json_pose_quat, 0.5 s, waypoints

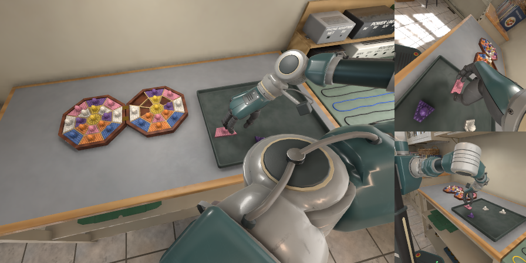R 223 -377 873, 1 0 -100, 53 85 0, 36, tips 14 21 124, 24 72 125, 6 72 125, -10 40 66, -22 39 60. Base. Head -46 57. Camera 98 -55 1343, 38 -39 -84, -72 -69 0
{"arm": {"position": [0.223, -0.377, 0.873], "rotation": [0.006, 0.275, 0.961, 0.000], "gripper": 0.036, "thumb": [0.014, 0.021, 0.124], "index": [0.024, 0.072, 0.125], "middle": [0.006, 0.072, 0.125], "ring": [-0.010, 0.040, 0.066], "little": [-0.022, 0.039, 0.060]}, "base": [0.000, 0.000, 0.000], "head": [-0.804, 0.999]}

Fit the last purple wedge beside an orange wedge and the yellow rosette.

{"arm": {"position": [0.142, -0.421, 0.860], "rotation": [0.006, 0.230, 0.973, 0.000], "thumb": [0.015, 0.021, 0.124], "ring": [-0.010, 0.041, 0.065]}, "head": [-0.803, 0.998]}
